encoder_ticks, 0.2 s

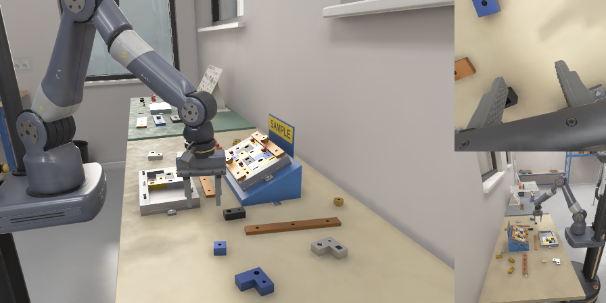R joints 35 39 89 1 52 66, 434 -256 87, 1 1 -100, -98 20 -1, 57. Torso joints 537. Base. Camera 320 -981 457, 22 92 -32, 97 -25 -3
2444,2497,3060,2059,2635,2798,57,537,0,0,2048

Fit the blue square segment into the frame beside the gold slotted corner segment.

2495,2560,2965,2049,2662,2781,57,537,0,0,2048
